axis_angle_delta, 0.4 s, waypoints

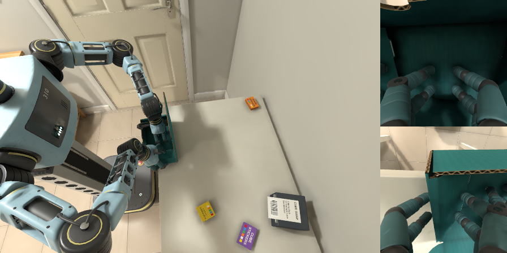R 408 -90 850, 33 13 -94, -9 99 10, 44, tips 19 -27 131, 19 34 131, -19 26 131, -19 -28 131. L 413 31 821, 2 -16 -99, -4 99 -16, 26, tips 19 21 131, 19 -22 131, -19 -22 131, -19 21 131. Base. Camera 546 -388 1659, 1 48 -88, 99 -13 -6

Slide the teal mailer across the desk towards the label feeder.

right position: 1.8 -0.1 -1.0; rotation: -0.23 -0.97 -0.07 20.4; gripper: 3.7; thumb: 0.0 0.8 0.0; index: 0.0 0.1 0.1; middle: 0.0 -0.2 0.0; ring: 0.0 0.8 0.0
left position: 0.0 0.1 -1.0; rotation: -0.94 -0.30 0.14 0.5; gripper: 3.4; thumb: -0.1 0.8 0.3; index: 0.0 0.0 0.0; middle: 0.0 0.0 0.0; ring: 0.0 0.6 0.1
base: 0.0 0.0 0.0
